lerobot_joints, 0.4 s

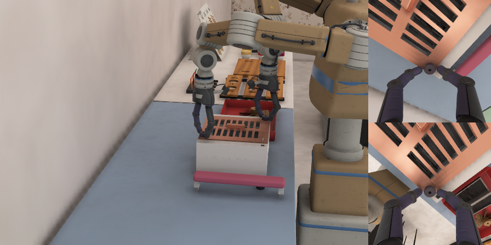R joints 116 -2 -123 124 -49 4 -104, 257 -95 923, 0 0 -100, 69 -72 0, 30, tips 0 -24 146, 0 23 146. L joints 99 -2 -113 64 -72 17 105, 447 92 923, 0 0 -100, -61 80 0, 31, tips 0 24 146, 0 -23 146. Torso joints 535. Base. Camera 226 1775 1576, 16 -93 -35, -99 -17 0
{"right_j1.pos": 116.0, "right_j2.pos": -2.4, "right_j3.pos": -122.7, "right_j4.pos": 124.0, "right_j5.pos": -49.2, "right_j6.pos": 4.0, "right_j7.pos": -103.6, "right_grip.pos": 24, "right_thumb_x.pos": 0.0, "right_thumb_y.pos": -23.9, "right_thumb_z.pos": 145.8, "right_index_x.pos": 0.0, "right_index_y.pos": 23.0, "right_index_z.pos": 146.3, "left_j1.pos": 98.6, "left_j2.pos": -2.5, "left_j3.pos": -112.6, "left_j4.pos": 64.3, "left_j5.pos": -72.5, "left_j6.pos": 16.7, "left_j7.pos": 105.2, "left_grip.pos": 24, "left_thumb_x.pos": 0.0, "left_thumb_y.pos": 23.8, "left_thumb_z.pos": 146.1, "left_index_x.pos": 0.0, "left_index_y.pos": -23.3, "left_index_z.pos": 146.3, "t1.pos": 534.6, "forward.pos": 0.0, "left.pos": 0.0, "turn_left.pos": 0.0}

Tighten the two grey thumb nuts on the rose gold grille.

{"right_j1.pos": 118.0, "right_j2.pos": -3.6, "right_j3.pos": -125.6, "right_j4.pos": 124.3, "right_j5.pos": -44.9, "right_j6.pos": 3.9, "right_j7.pos": -154.3, "right_grip.pos": 18, "right_thumb_x.pos": 0.0, "right_thumb_y.pos": -19.9, "right_thumb_z.pos": 145.8, "right_index_x.pos": 0.0, "right_index_y.pos": 19.0, "right_index_z.pos": 146.3, "left_j1.pos": 96.4, "left_j2.pos": -2.1, "left_j3.pos": -108.4, "left_j4.pos": 62.3, "left_j5.pos": -76.0, "left_j6.pos": 13.6, "left_j7.pos": 153.4, "left_grip.pos": 17, "left_thumb_x.pos": 0.0, "left_thumb_y.pos": 18.8, "left_thumb_z.pos": 146.1, "left_index_x.pos": 0.0, "left_index_y.pos": -19.3, "left_index_z.pos": 146.3, "t1.pos": 535.5, "forward.pos": -0.1, "left.pos": 0.0, "turn_left.pos": 0.0}
